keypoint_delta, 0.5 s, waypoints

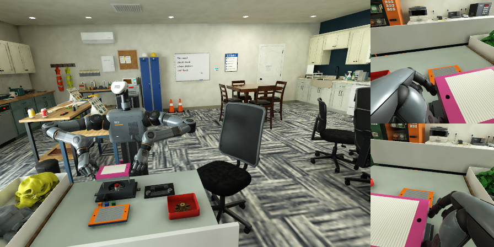R -518 561 963, 51 86 4, -3 6 -100, 26, tips 13 19 123, 26 79 125, 6 44 70, -13 40 62. L -319 563 990, -52 85 -10, -26 -4 96, 28, tips 18 -16 123, 26 -76 125, 6 -44 75, -13 -40 67. Base. Camera 1491, -1 28 96, 100 4 0

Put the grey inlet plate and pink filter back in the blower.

R506503502502498500503499509t505501500i500495500m500500501r500500501 L496502497499497503495499511t504498500i500500500m500500500r500500500
